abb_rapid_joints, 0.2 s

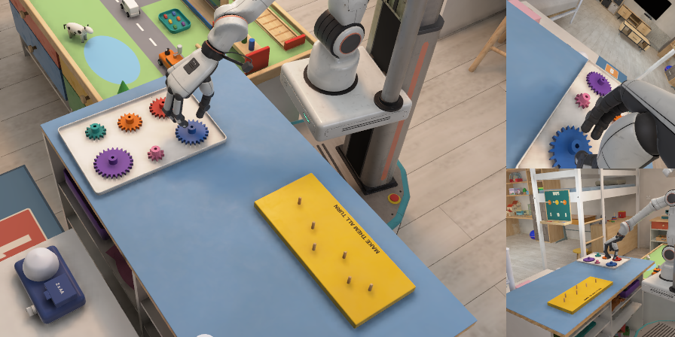R joints -7 -5 131 1 20 -13, 545 88 72, -1 0 -100, 99 17 -1, 30, tips 22 40 175, 33 92 177, 9 92 176, -14 57 92, -30 56 83. Torso joints 377. Camera 949 1374 1455, -28 -58 -77, -93 37 5
MoveAbsJ [-7.0,-5.4,131.3,0.7,20.4,-12.8], vmax, fine, tool0;
g_MoveTo 30.5;
Set_thumb [22.2,40.3,175.1];
Set_index [32.9,92.5,177.0];
Set_middle [8.7,91.7,176.2];
Set_ring [-14.0,57.0,91.8];
Set_little [-30.0,55.9,83.1];
Set_torso [376.7];

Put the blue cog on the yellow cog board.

MoveAbsJ [-7.1,-5.6,131.5,0.4,20.2,-12.3], vmax, fine, tool0;
g_MoveTo 32.9;
Set_thumb [21.2,36.3,177.1];
Set_index [33.9,96.5,178.0];
Set_middle [8.7,96.7,178.2];
Set_ring [-14.0,57.0,93.8];
Set_little [-30.0,54.9,85.2];
